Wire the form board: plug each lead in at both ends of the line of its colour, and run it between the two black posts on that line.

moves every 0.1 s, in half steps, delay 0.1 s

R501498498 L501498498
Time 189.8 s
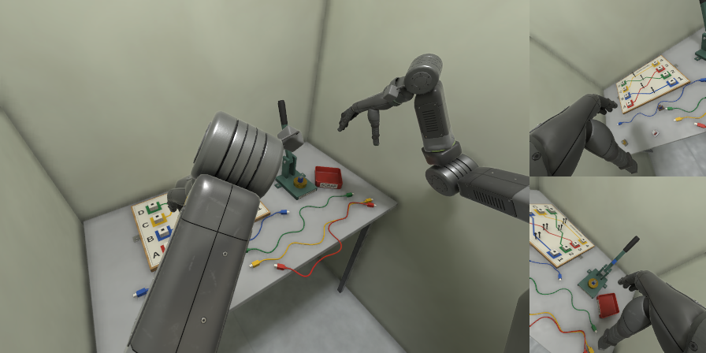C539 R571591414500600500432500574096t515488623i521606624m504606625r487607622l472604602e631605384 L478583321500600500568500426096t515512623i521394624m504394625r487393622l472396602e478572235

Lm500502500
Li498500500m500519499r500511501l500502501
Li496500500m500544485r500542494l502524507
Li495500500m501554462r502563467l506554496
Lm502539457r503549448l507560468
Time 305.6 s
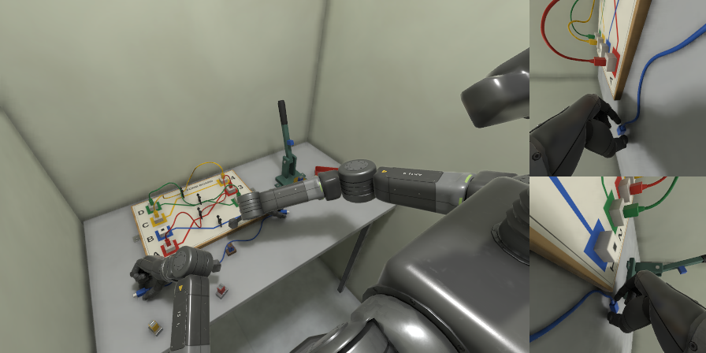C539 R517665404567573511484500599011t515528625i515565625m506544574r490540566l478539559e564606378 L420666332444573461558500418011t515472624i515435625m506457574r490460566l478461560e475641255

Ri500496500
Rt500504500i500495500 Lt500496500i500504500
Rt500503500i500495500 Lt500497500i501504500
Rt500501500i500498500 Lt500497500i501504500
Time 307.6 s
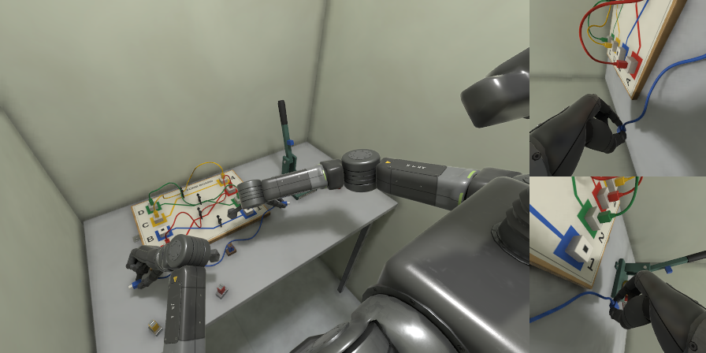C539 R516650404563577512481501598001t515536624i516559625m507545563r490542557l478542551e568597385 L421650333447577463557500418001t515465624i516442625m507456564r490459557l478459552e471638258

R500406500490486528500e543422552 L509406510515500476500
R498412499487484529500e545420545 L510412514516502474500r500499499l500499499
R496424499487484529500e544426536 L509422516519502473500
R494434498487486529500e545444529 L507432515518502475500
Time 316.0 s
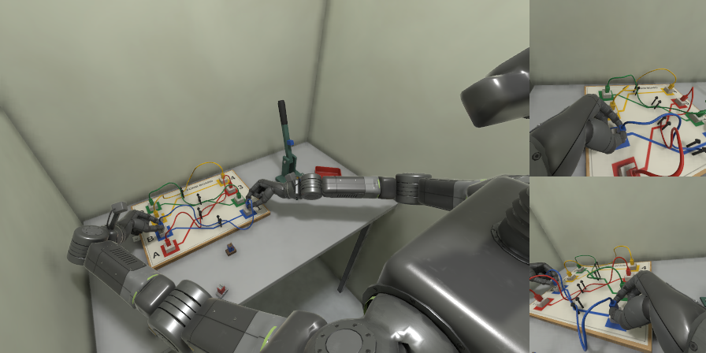C539 R488654403428560465448487585001t516536624i516559625m507545563r490543556l478542551e614623389 L417654378563569537555495417001t516465624i516442625m507455563r490457556l478458551e465621298

R499500497513502477500e482478513 L504500501487502519500
R499498497516504474500 L506500502483502522500
R499498497517504472500 L506500500483502523500
R500500496517504472500 L506500500483502523500
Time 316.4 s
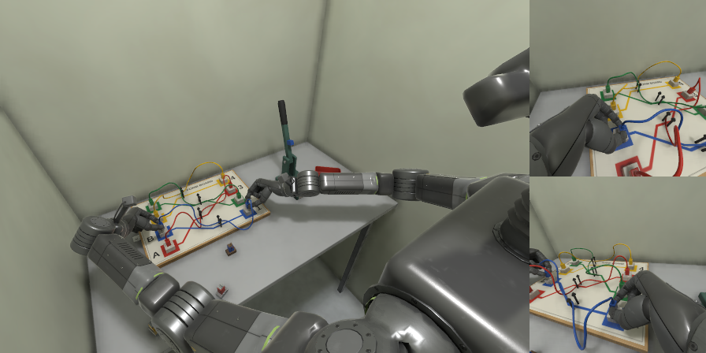C539 R488654403441577476448487585001t517536624i516559625m507545563r490543556l478542551e609619392 L417654378550582527555494417001t517465624i516442625m507455563r490457556l478458551e466623297

R500500496517504472500 L506500500483502523500t499489497i502512496
R499500497517504470500e464474510 L506500500483502523500
R499500497517506470500 L508500501482502525500
R501500498517506470500t499511496 L506502502482502525500
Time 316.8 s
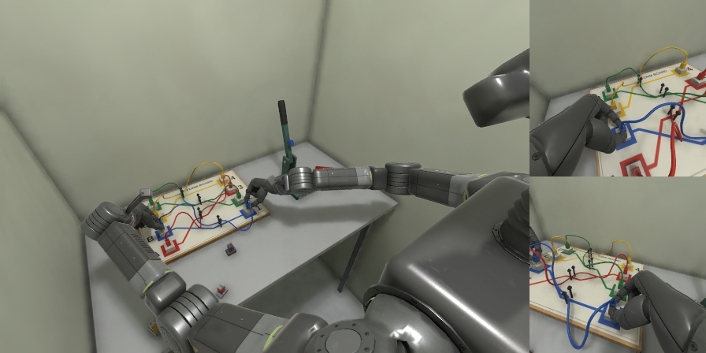C539 R488654403455588486448487585001t517536624i516559625m507545563r490543556l478542551e602614393 L418653378537591518555494417001t517465624i517442625m507455563r490457556l478458551e468625297

R501500498517504470500 L506502500484502526500
R501500498517504470500 L506502500485502524500
R501502498517506470500e454474498 L506502500483502523500
R500504500517506472500 L506502500482502525500
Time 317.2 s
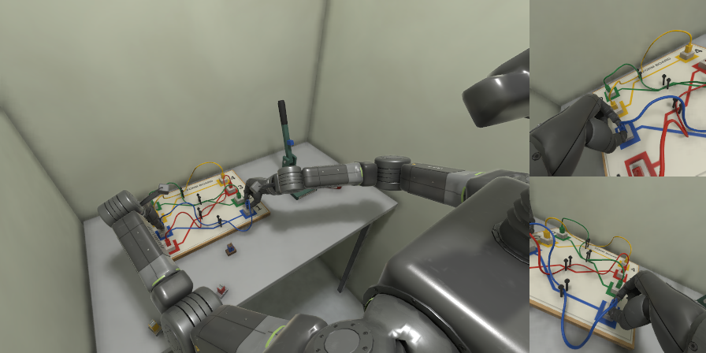C539 R488654403474596499448487585001t517536624i516559625m507545563r490543556l478542551e592610393 L418653378520598507555495416001t517465624i517442625m507455563r490457556l478458551e469626297

R502504501516506474500 L504504500485500524500
R507508498510516489500 L502508494495486513500
R511510500507528505500 L502510490508474503500
R511512498506530507500 L502510490508472501500
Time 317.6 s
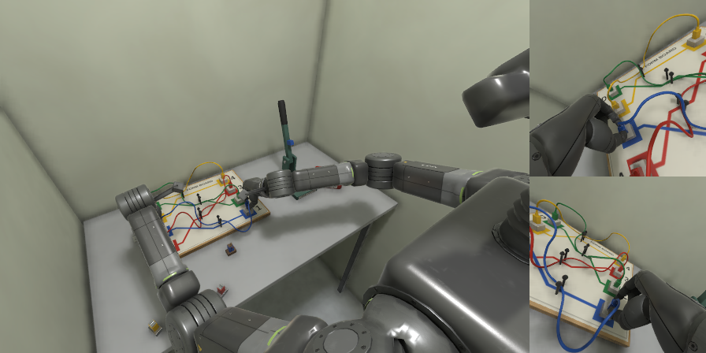C539 R488654402481598509457483589001t517536623i516559625m507545563r490543556l478542551e586609391 L418653378510599506563498422001t517465624i517442625m507455563r490457556l478458551e471629296

R507512498504522500500 L501512492500480504500
R503512503501496492500 L501512498492504504500
R500510506497470486500e512480515 L499512502485530501500
R502512507495456485500 L497512501483544500500
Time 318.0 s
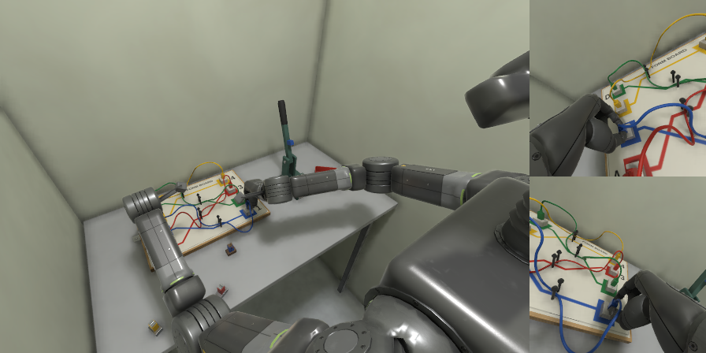C539 R487654402484598510455483588001t516536623i516559625m507545562r490543556l478542551e585608391 L418654378509600503561497420001t516465624i517442625m507455563r490457556l478458551e471628297

R504512508494456487500 L497512501487544501500
R506512507497466497500 L499510497498534499500
R511512506500480504500 L500510494505520498500
R510512502504510506500 L502512490506490502500
